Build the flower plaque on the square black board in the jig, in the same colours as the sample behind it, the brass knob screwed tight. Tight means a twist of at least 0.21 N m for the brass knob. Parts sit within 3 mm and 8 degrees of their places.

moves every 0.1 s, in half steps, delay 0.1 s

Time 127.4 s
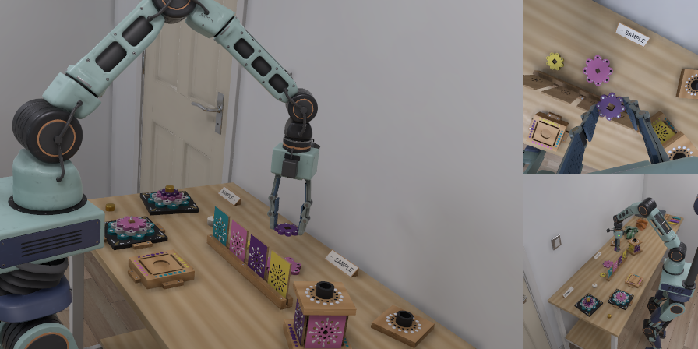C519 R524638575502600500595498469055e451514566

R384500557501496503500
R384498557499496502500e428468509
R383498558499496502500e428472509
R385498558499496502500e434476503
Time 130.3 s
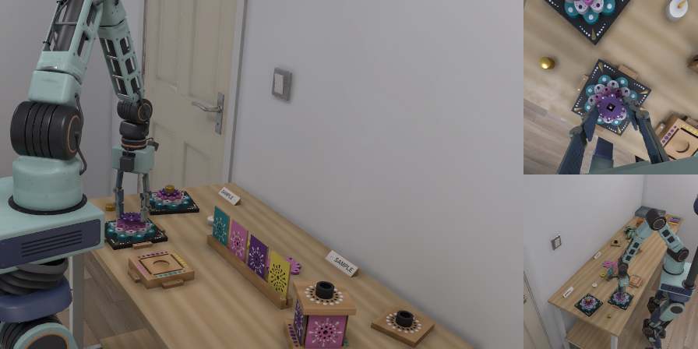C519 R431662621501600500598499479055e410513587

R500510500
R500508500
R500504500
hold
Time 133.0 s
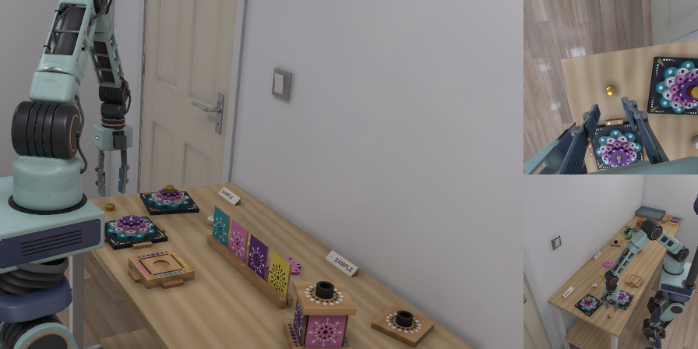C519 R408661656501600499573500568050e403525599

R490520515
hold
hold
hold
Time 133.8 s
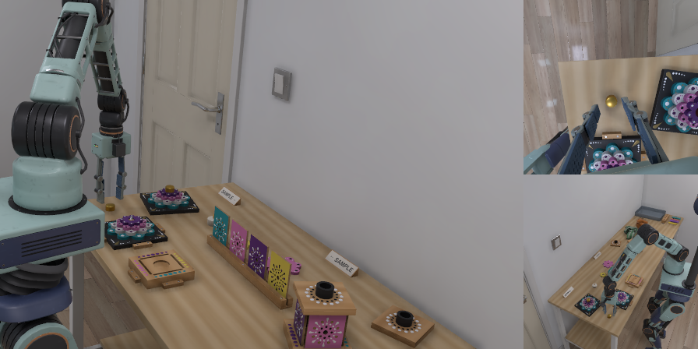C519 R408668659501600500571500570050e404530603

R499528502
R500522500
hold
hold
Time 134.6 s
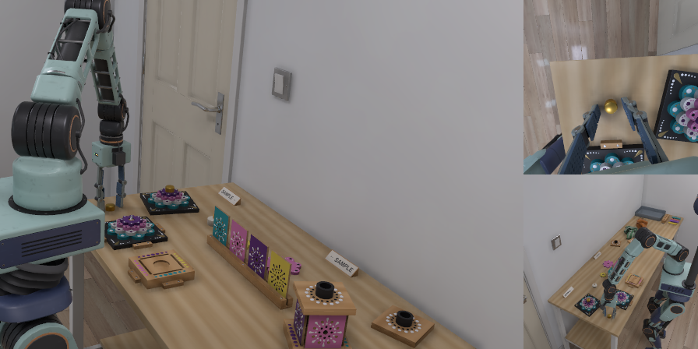C519 R408673659501600500571500570040e404533606

hold
hold
hold
hold
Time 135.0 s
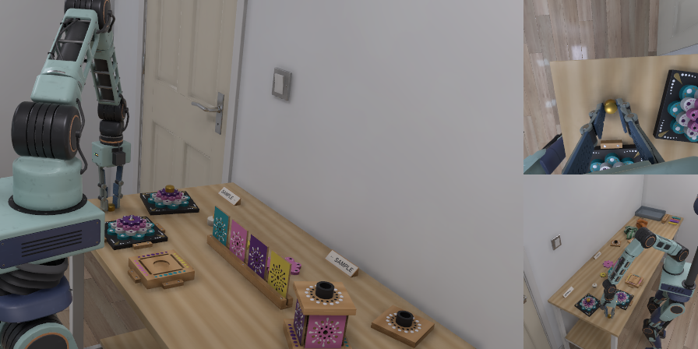C519 R408673659501600500571500570027e404533606

hold
R502480497
R505458492500496500500
R513444480500484500500
R520444468500470500500
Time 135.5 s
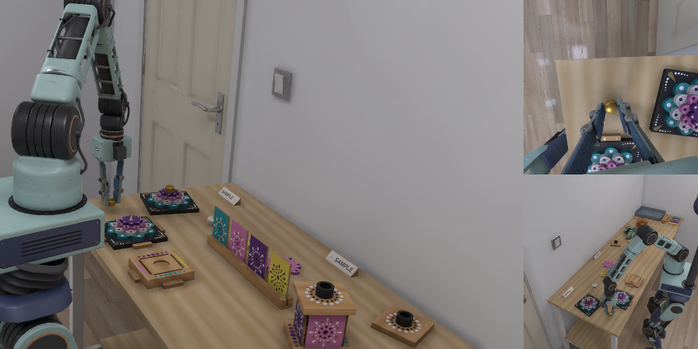C519 R409665657501600500567499574027e405527601

R526454459498460499500
R528468456498454499500
R527482458497452501500
R526488459499452502500
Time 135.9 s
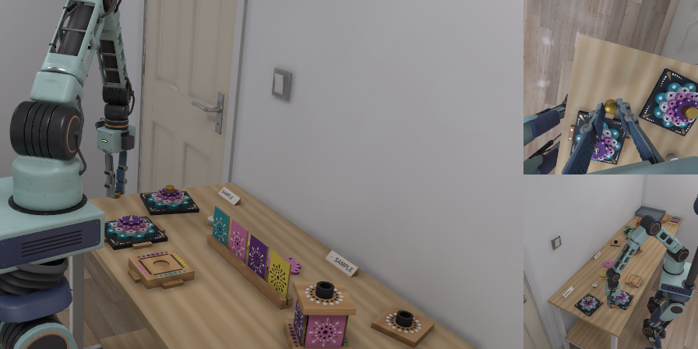C519 R415658648501600500539500592027e412519593

R525490461500452500500
R525492461500452500500
R524496458498454499500
R526498459500454500500e519484477
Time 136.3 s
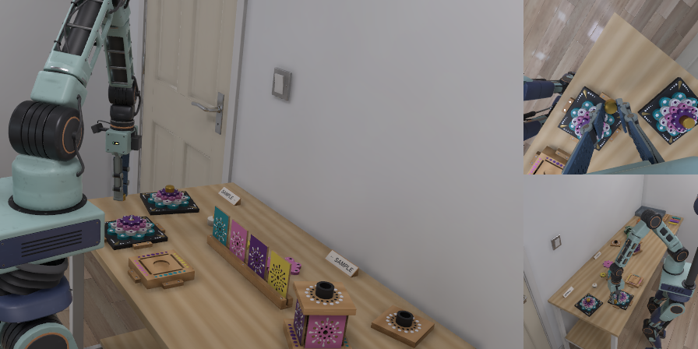C519 R420656639501600500503500600027e418514587

R527498458500454500500
R528498456500452500500
R531500451498452499500
R532502449498456499500
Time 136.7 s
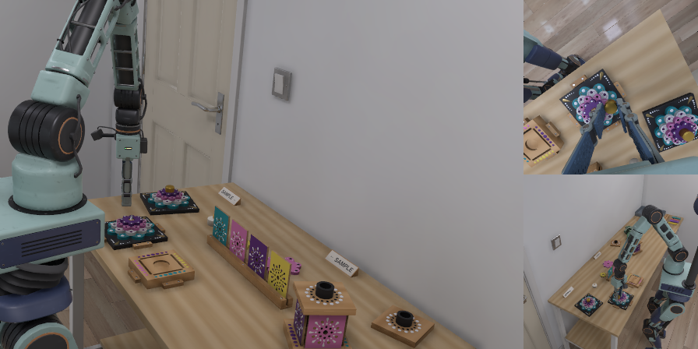C519 R426656629501600500468500595027e424511582

R528508456500468500500
R520512465500482500500
R512510481
R504504493498498499500
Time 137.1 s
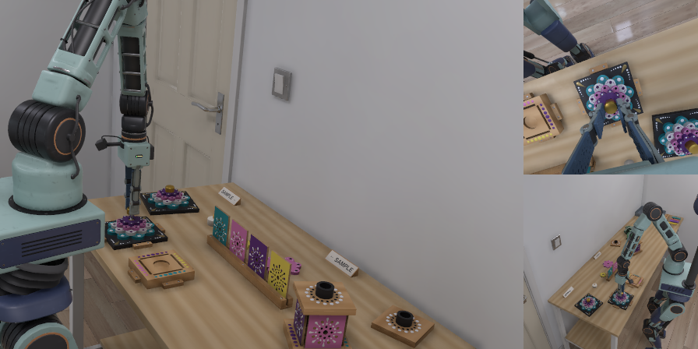C519 R430658621501600501453500588027e428510579

hold
R500498500500500500500
hold
R499500502
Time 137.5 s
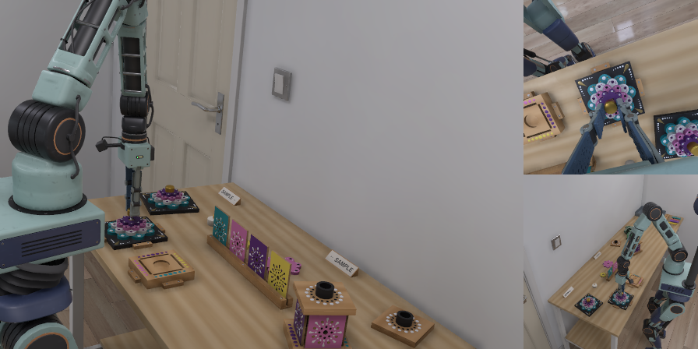C519 R431658621501600500452500588027e428510579

R497502501
R497504501499500502500
R497506501
R499506502
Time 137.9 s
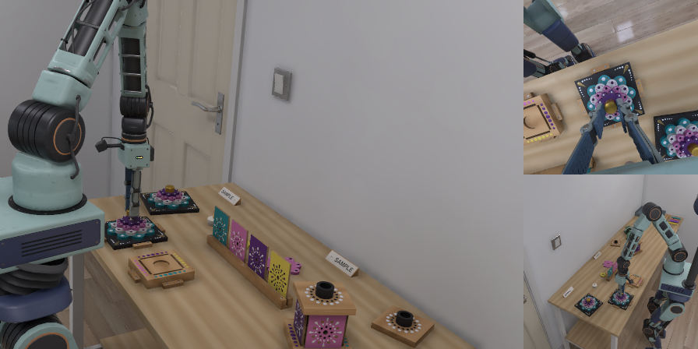C519 R430659621500600500452500588027e428511580

R500506500
R500504500
R500504500
R500506500
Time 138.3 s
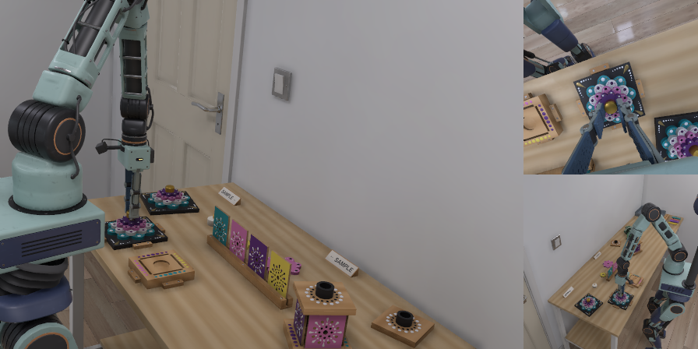C519 R430660621500600500452500588027e429512581

R500506500
R500504500
R500504500
R500506500
R500500500
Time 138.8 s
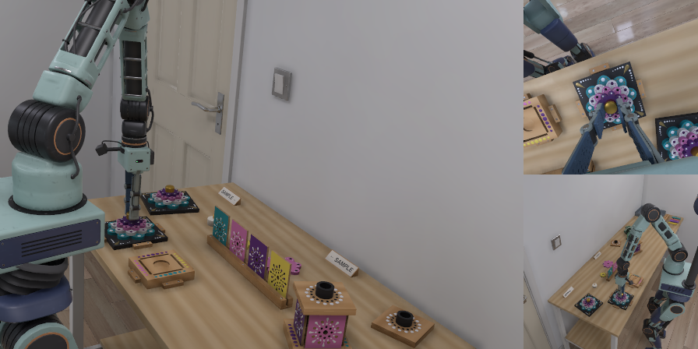C519 R430661621500600500452500588027e429512581

hold
hold
hold
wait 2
R500500500500528500500
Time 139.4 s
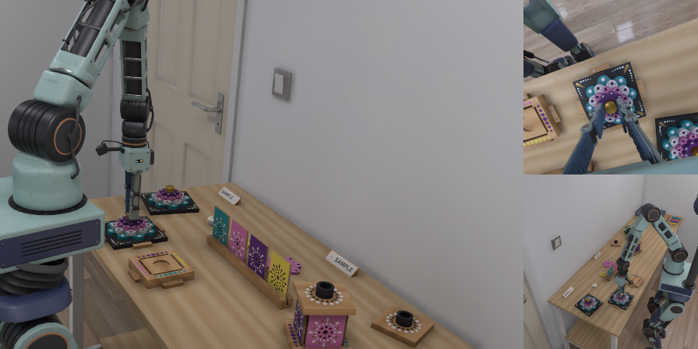C519 R430661621500600500452500588027e429512581

R500500500500558500500
R498500499500584500500
R497500501500602500500
R497500501500608500500
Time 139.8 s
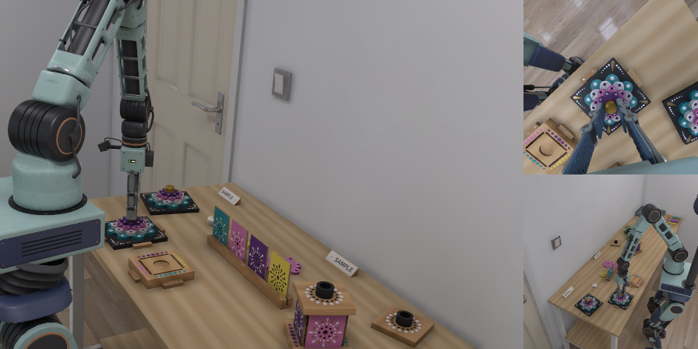C519 R430661621500600500510500600027e424512583

R497500501500610500500
R497500501499610502500e462500511
R497500501499610502500
R497500501500610500500
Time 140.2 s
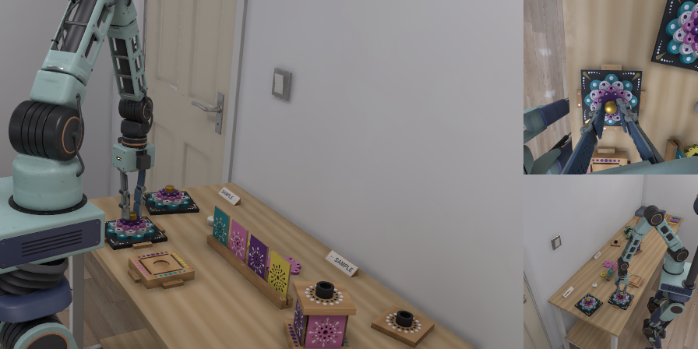C519 R430661621500600500580500560027e416512585

R497500501497610501500
R497500501497608501500
R499502502499610502500
R499502502500610500500
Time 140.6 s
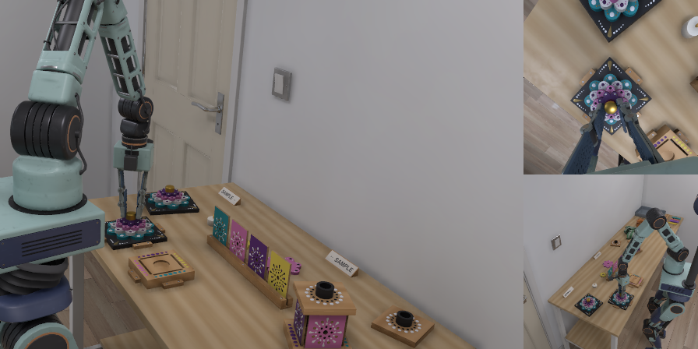C519 R430660621500600500598500480027e409513587

R497502501498608499500
R497502501499608502500e458510511
R497502501499610502500
R497502501498610499500
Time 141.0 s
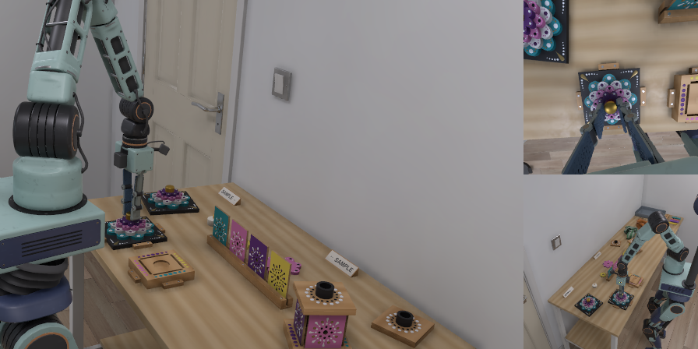C519 R431660621500600500551500414027e400515589

R497502501498608499500
R497502501497608501500
R497502501497608501500
R497502501497610501500
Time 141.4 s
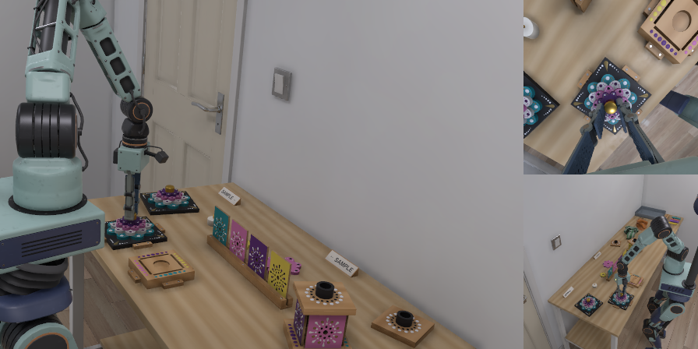C519 R431660621500600500471500404027e392518591

R497502501497606501500e454524513
R497502501497590501500
R497502501498570499500
R497502501498540499500
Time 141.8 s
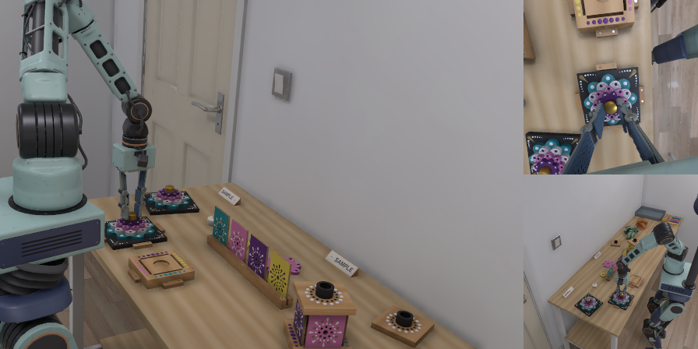C519 R431660621500600500417500444027e384522593

R497502501499512502500
hold
hold
R500500500500500500500
hold
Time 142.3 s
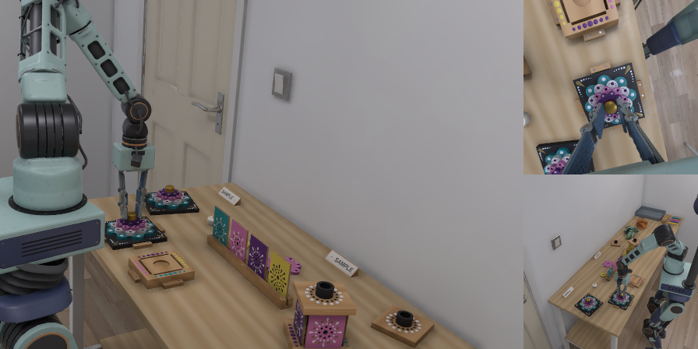C519 R431660621500600500414500450027e383522593

hold
hold
R499500502500470500510
R497502501500438500500
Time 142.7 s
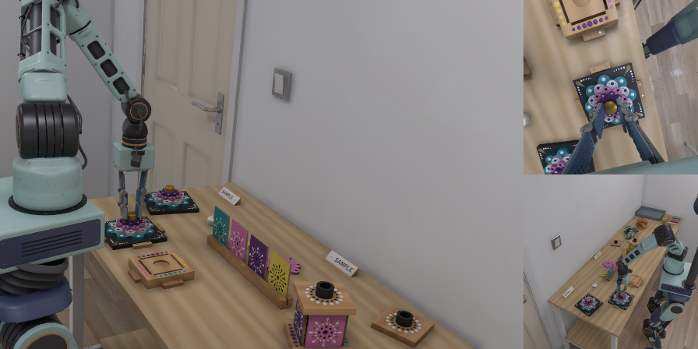C519 R431660621500600500415500447027e383522593

R498502499502414501500
R501502498502400501500
R500500500502392501500
R500498500500390500500e536486492
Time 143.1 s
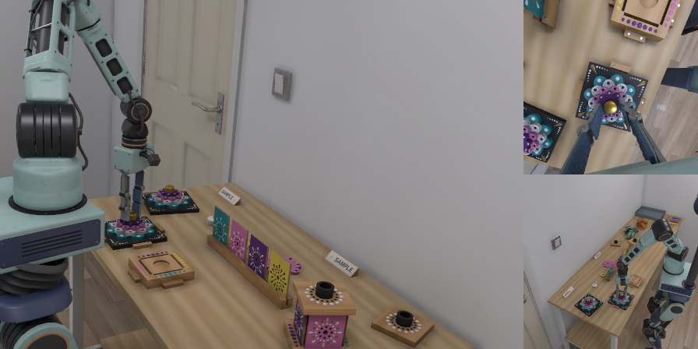C519 R430661621500600500477500403037e393517591

R500498500500390500500
R500500500502388501500
R501500498502390501500
R501500498502390501500
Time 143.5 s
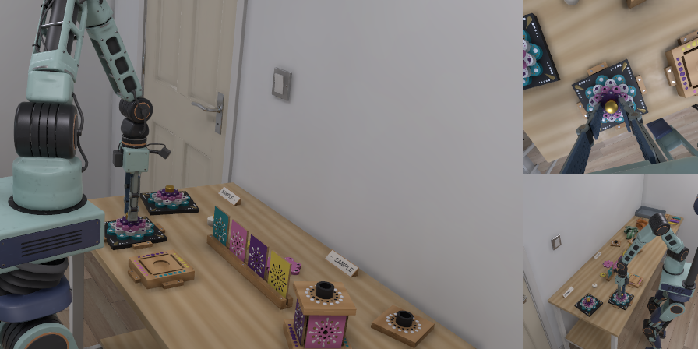C519 R430661621500600500557500418037e402514589

R500500500503390499500
R500500500501390498500e529494492
R500498500500392500500
R499498502500392500500
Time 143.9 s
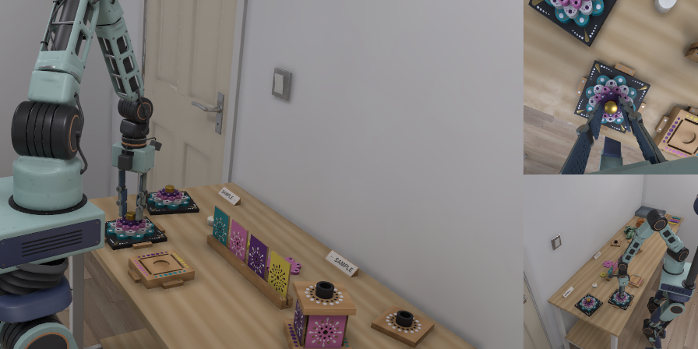C519 R430661621500600500599500487037e409513587

R502500501502392501500
R501500498502392501500
R501500498500390500500
R500500500500390500500
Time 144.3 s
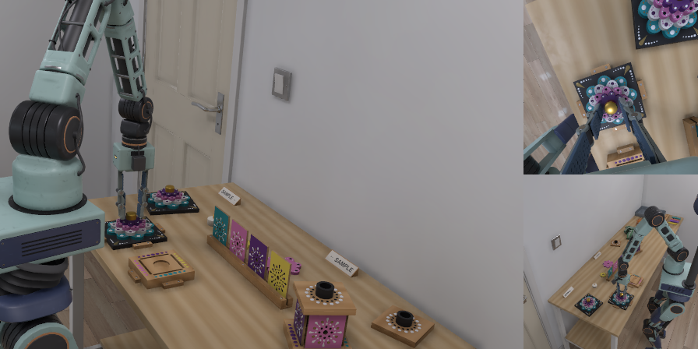C519 R430661621500600500576500565037e418512584

R502500501500390500500e527500491
R503500499500392500500
R500498500502392501500
R500500500502396501500
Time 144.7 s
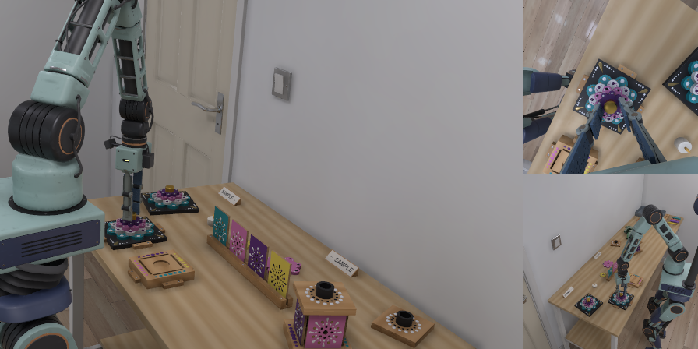C519 R430661621500600500502500600037e425512582

R500500500500410500500
R500500500500434500484
R500500500500490500500
R501500498500544500500
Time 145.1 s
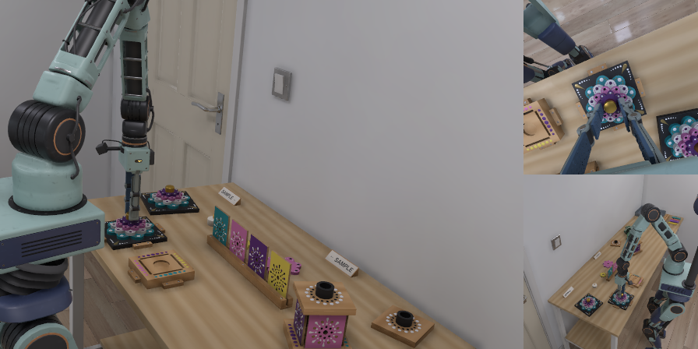C519 R430661621500600499460500592027e429512581

R500500500500580500500
R497500501500602500500
R497500501500610500493e458498514
R497500501500610500504
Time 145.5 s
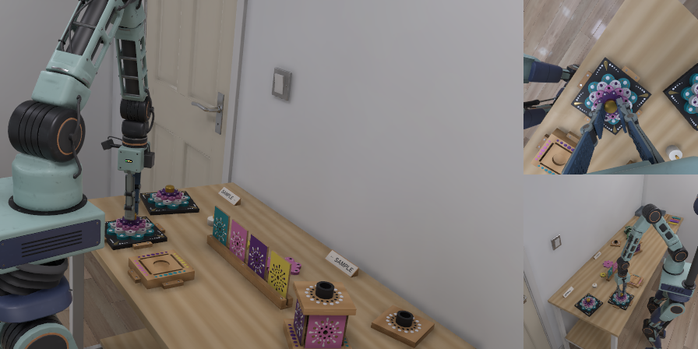C519 R430661621500600500529500596027e422512583

R497500501498610499500
R499500502498608499500
R498502503500610500500
R498502503499610502500
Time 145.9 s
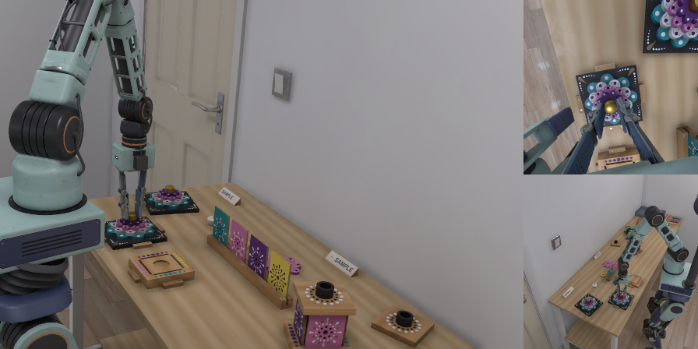C519 R430661621500600500591500542027e415512585

R498502503499610502500
R498502503500610500500e458506511
R498502503500608500500
R498502503498610499500
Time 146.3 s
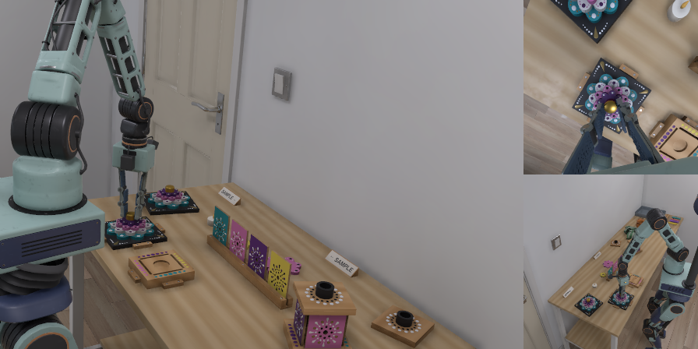C519 R430660621500600500592500461027e407513587

R499502502498610499500
R499502502500612500500
R499502502500610500500
R499502502498610499500e454516513
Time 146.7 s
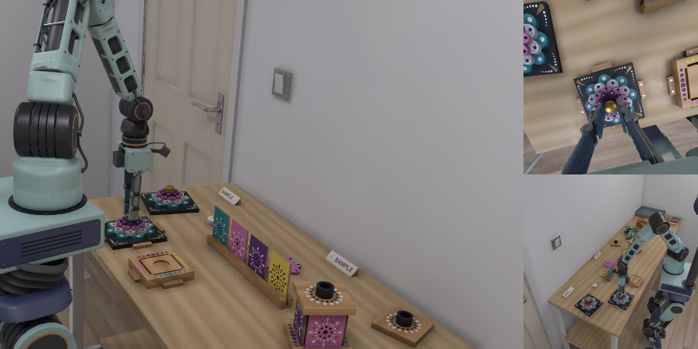C519 R430660621500600500533500406027e399515589

R499502502497610501500
R500502500497610501500e454520513
R500502500498610499500
R500502500498606499500
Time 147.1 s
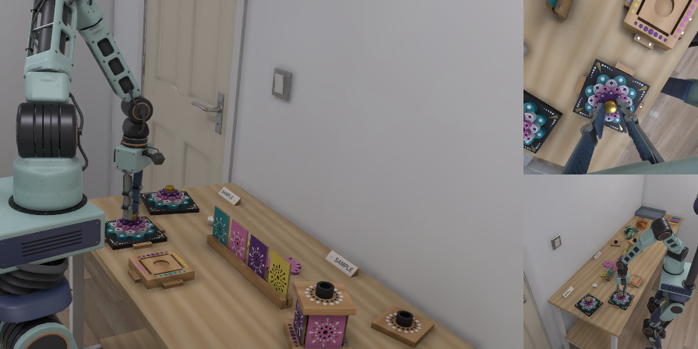C519 R431660621500600500452500412027e389519592

R500502500498592499500
R500502500498570499500
R498502499498538499500e480514506
R498502499499512502500
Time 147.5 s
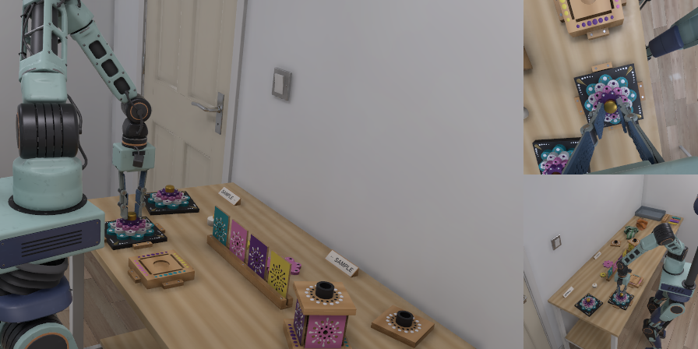C519 R431660621500600500414500448027e383522593

hold
hold
R498502499500472500510
R498502499500440500500
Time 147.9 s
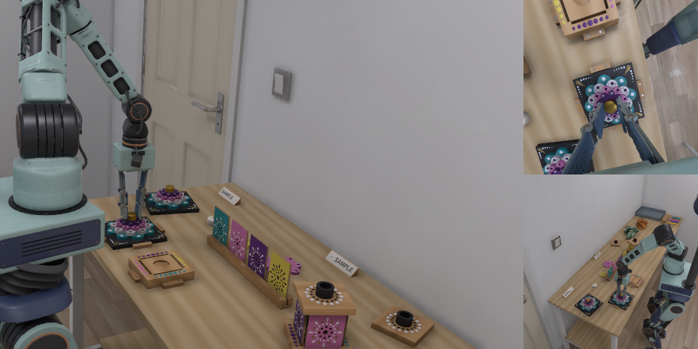C519 R431660621500600500418500443028e384521593

R500502500500414500500
R502500501502400501500
R500498500502392501500e539482491
R501498498502388501500
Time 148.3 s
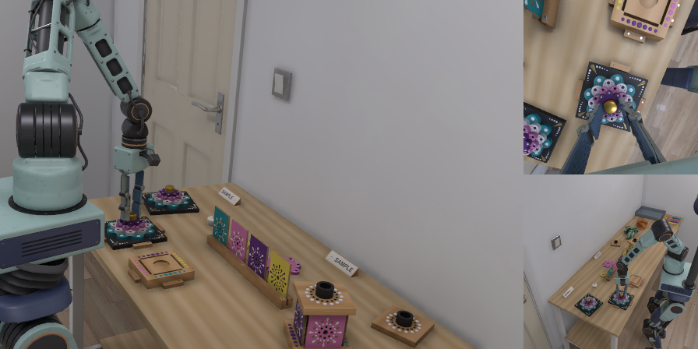C519 R430661621500600500476500403037e392518591

R500500500503388499500
R502500501503392499500
R500498500500390500500
R500498500500390500500
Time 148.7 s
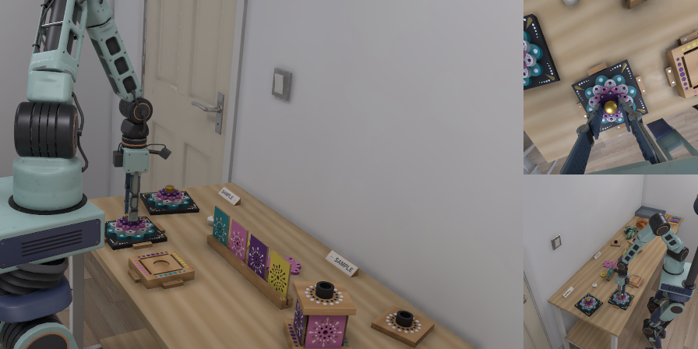C519 R430661621500600500557500418037e401514589

R500500500502390501500
R500500500502392501500
R502500501501392498500e529496492
R500500500501390498500
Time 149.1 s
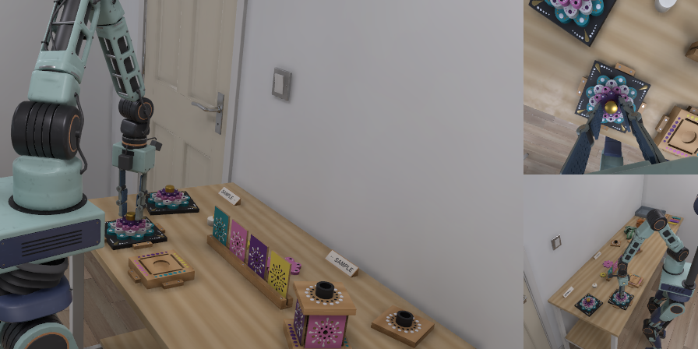C519 R430661621500600500599500488037e409513587

R500500500500392500500
R503498499500392500500
R500498500500392500500
R498500499502390501500
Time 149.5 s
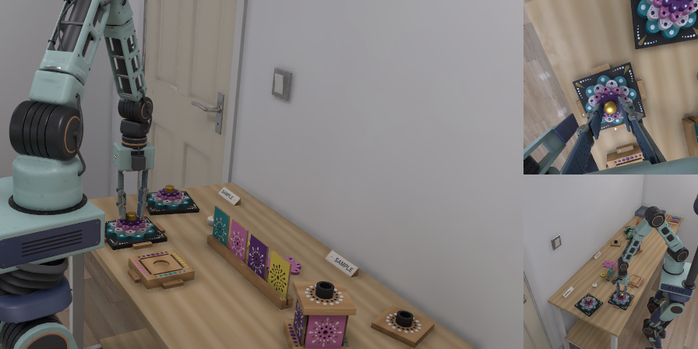C519 R430661621500600500576500565037e417512585

R500500500502390501500e531500491
R503500499500390500500
R500500500500392500500
R500500500500394500500
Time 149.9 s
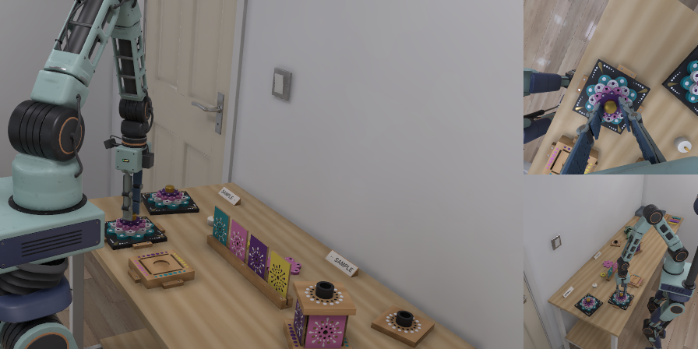C519 R430661621500600500503500600037e424512583

R502500501500410500500
R500500500500434500484
R500500500500488500500
R498500499500544500500
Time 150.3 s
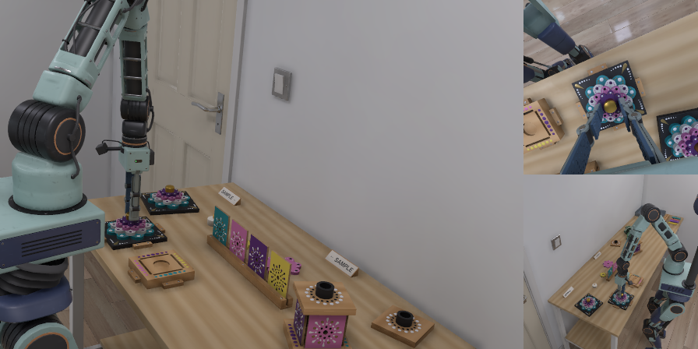C519 R430661621500600500460500591031e428512581

R500500500500582500500
R497500501500602500500
R497500501500610500500e460498510
R497500501500610500493
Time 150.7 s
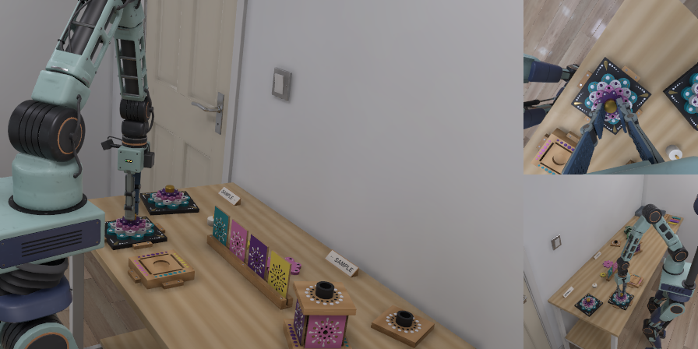C519 R430661621500600500530500595027e422512583

R497500501500608500504
R496500502500608500500
R498500503499610502500
R498502503499612502500e461504513
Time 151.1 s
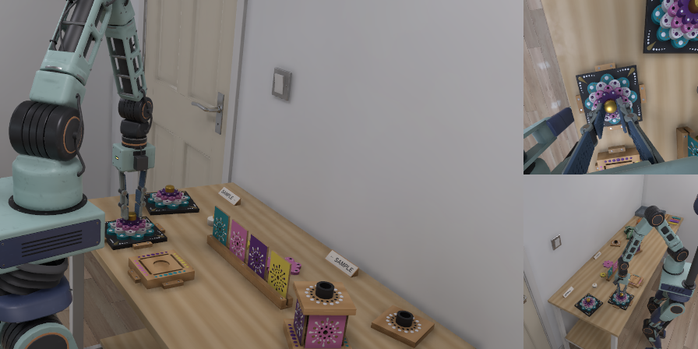C519 R430661621500600500590500543027e415512585

R498502503500610500500
R498502503498610499500
R498502503498610499500
R498502503500610500500
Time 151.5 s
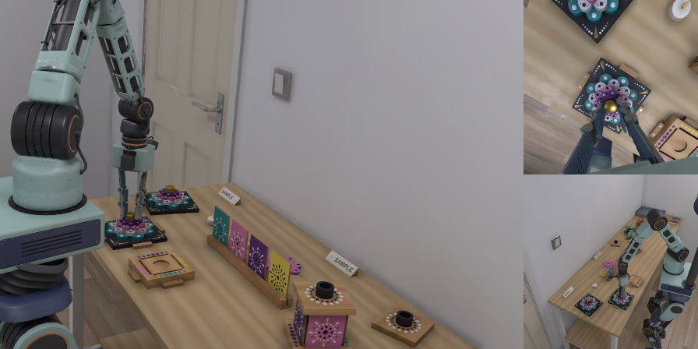C519 R430661621500600499592500462027e406513587

R500502504500612500500
R501502503500612500500
R501502503498610499500e455514512
R501502503498612499500
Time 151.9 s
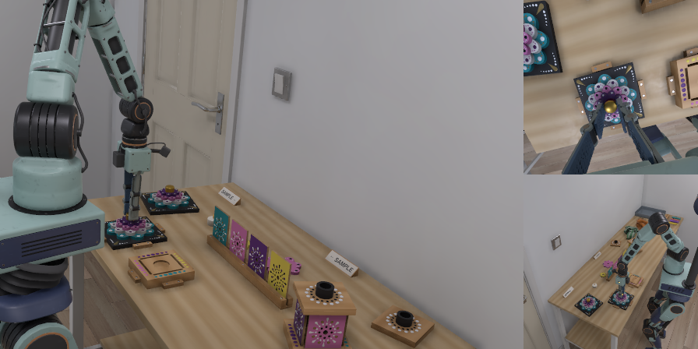C519 R430660621500600500533500406027e398515589

R501502503498610499500
R500502500498608499500e454520513
R500502500498610499500
R500502500498608499500
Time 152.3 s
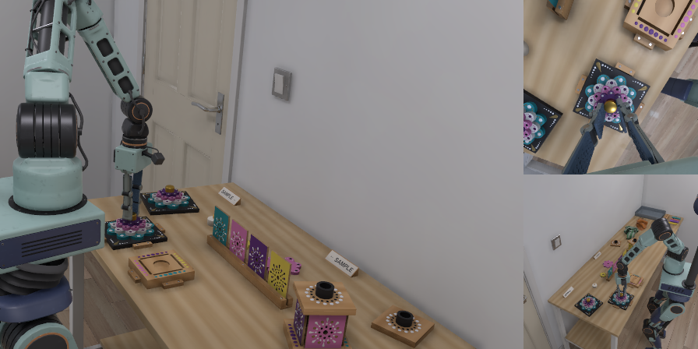C519 R431660621500600500452500412027e389519592

R500502500497590501500
R500502500497570501500e470520510
R498502499498540499500
hold
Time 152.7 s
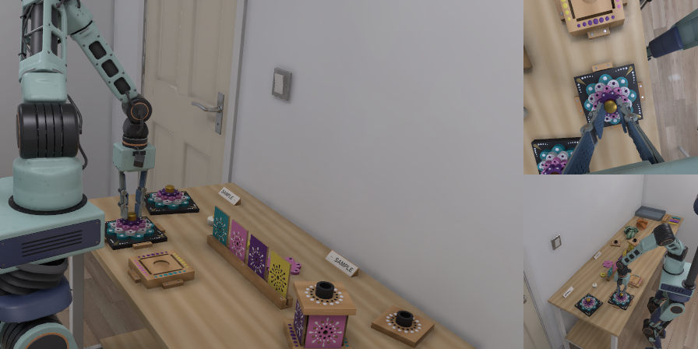C519 R431660621500600500414500448027e383522593

hold
hold
R499502497500472500510
R499502497502440501500
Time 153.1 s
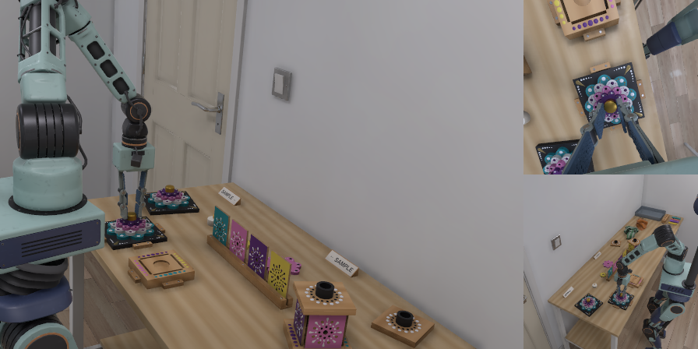C519 R431660621500600500418500443027e383522593

R500502500502414501500
R500502500500398500500
R500502500500390500500e538484493
R500502500502388501500
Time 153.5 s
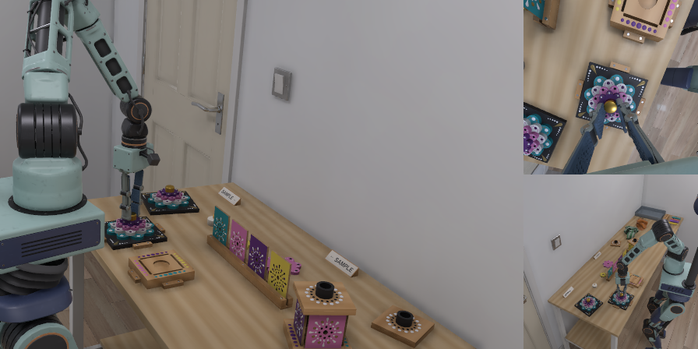C519 R430661621500600500476500403032e391518591

R502500501502390501500
R500498500502390501500
R500498500502388501500
R500500500502390501500e534490491
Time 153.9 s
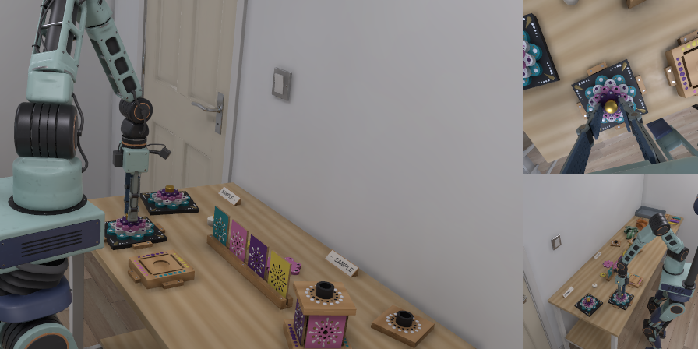C519 R430661621500600500557500418037e401514589

R500500500500390500500
R500500500501390498500
R502498501502392501500
R502498501502392501500
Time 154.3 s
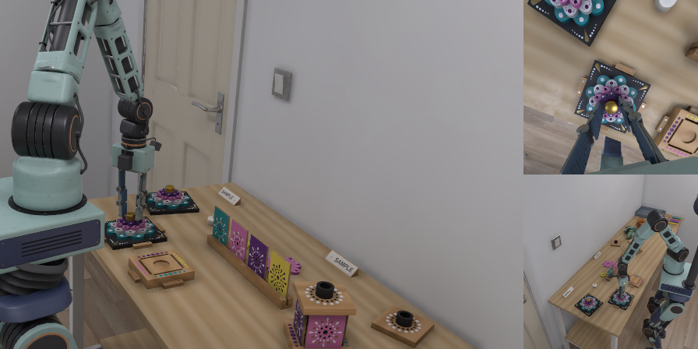C519 R430661621500600500599500487037e409513587

R500500500500390500500
R498502499500390500500
R502500501502390501500
R503500499502390501500
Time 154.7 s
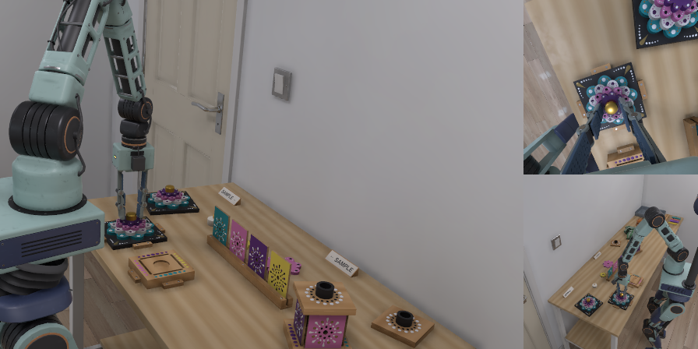C519 R430661621500600500576500565037e417512585

R501500498500392500500
R500500500501392498500e526500493
R500500500502390501500
R500500500500394500500
